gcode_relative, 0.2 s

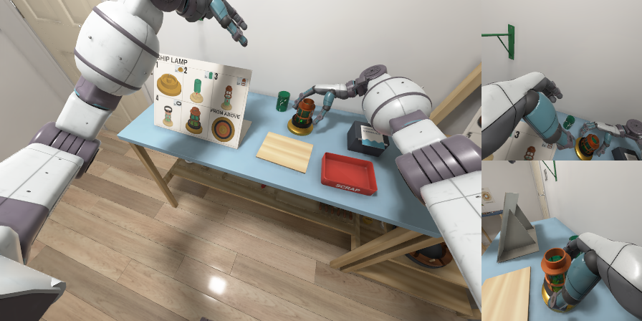R 927 -68 78, -44 44 -79, 65 76 6, 96, tips 21 0 153, 34 116 154, 9 116 154. L 847 205 375, 24 -73 -64, -95 -31 0, 95, tips 21 0 153, 29 -115 155, 6 -115 155. Base. Camera 214 22 570, 60 17 -78, 28 -96 0

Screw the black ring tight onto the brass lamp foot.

T1 G91 G1 X-3.8 Y3.8 Z-16.1 A0.2 B0.1 C0.1 S95.5
T2 G91 G1 X0.0 Y0.0 Z0.0 A0.0 B0.0 C0.0 S94.6
